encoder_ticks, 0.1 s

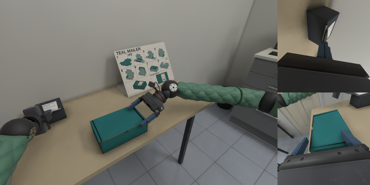R joints 73 35 -72 99 119 -41 133, 799 86 81, 1 93 -36, 100 0 3, 110. L joints 69 57 -64 87 65 -31 -67, 1025 426 91, 87 -31 -39, 41 2 91, 0. Torso joints 466. Base. Camera 385 313 504, 73 -43 -54, -52 -85 -2
2873,2446,1230,3178,3399,1576,3561,110,2838,2699,1323,3043,2786,1693,1288,0,466,0,0,2048

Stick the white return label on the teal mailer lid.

2877,2445,1224,3175,3402,1569,3576,110,2851,2708,1329,3070,2784,1661,1307,0,466,0,0,2048
